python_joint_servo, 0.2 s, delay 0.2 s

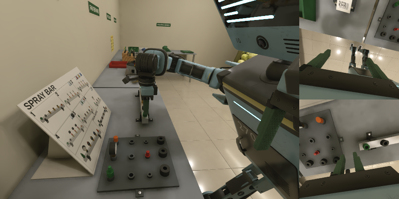R joints 129 48 -85 111 100 -99 63, 469 -224 983, -1 -1 -100, 1 -100 1, 25. L joints 153 56 -74 124 132 -113 79, 316 245 1147, 0 0 -100, 0 -100 0, 110. Torso joints 368. Base. Camera 521 351 1303, -11 -90 -42, -99 10 4
right.servo_j([2.247, 0.846, -1.481, 1.945, 1.747, -1.732, 1.104])
right.gripper.move(0.025)
left.servo_j([2.667, 0.976, -1.298, 2.158, 2.308, -1.966, 1.384])
left.gripper.move(0.110)
torso.move(0.368)
base.move(0.000, 0.000, 0.000)

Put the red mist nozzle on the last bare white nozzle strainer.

right.servo_j([2.224, 0.586, -1.515, 1.878, 1.719, -1.668, 1.289])
